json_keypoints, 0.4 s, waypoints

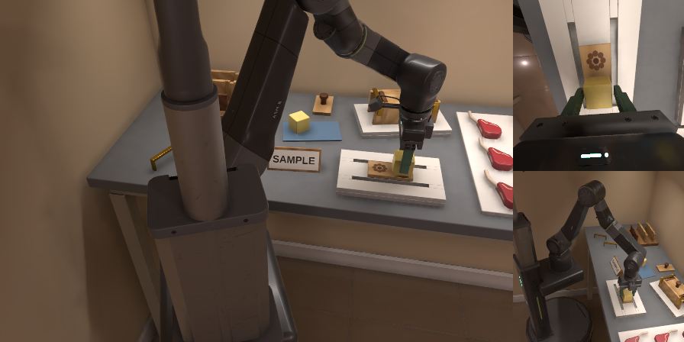R 217 -482 66, 0 0 -100, 92 -40 0, 56. Base. Camera -524 -8 704, 77 -12 -63, -18 -98 -4
{"arm": {"points": [217.2, -482.4, 185.7, 182.1, -467.2, 65.7, 252.4, -497.4, 65.7]}, "base": [0.0, 0.0, 0.000]}

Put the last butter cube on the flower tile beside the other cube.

{"arm": {"points": [241.5, -466.1, 234.5, 205.9, -452.4, 114.5, 277.3, -479.5, 114.5]}, "base": [-0.2, -0.1, 0.000]}
